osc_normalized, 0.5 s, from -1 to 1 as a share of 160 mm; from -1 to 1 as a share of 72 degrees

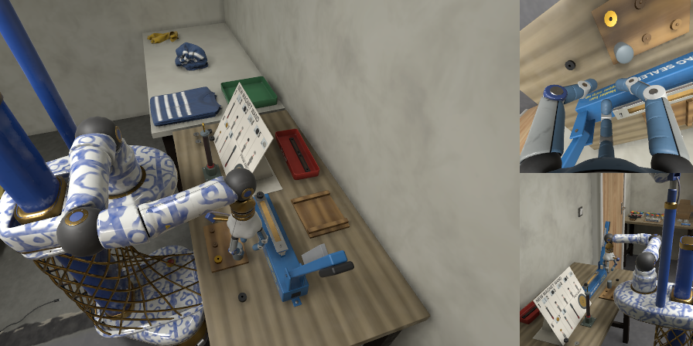R 385 -301 893, 0 0 -100, 82 57 0, 32, tips 0 -24 146, 21 12 146, -21 12 146. Base. Camera 294 -781 1642, 20 70 -69, 95 -30 -2

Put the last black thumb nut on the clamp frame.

[-0.217, -0.430, -0.402, 0.000, 0.005, 0.209, 0.55, 0.000, 0.000, 0.000, 0.000, 0.000, 0.000, 0.000, 0.000, 0.000, 0.000, 0.000, 0.000]
